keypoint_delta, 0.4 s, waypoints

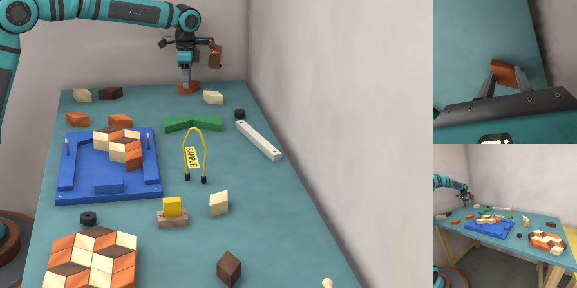R -103 725 1952, 0 100 0, 6 0 100, 40. Base. Camera 757, 0 44 90, 100 0 0

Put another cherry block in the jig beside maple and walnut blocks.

R465466435506500510495500488 B500500500
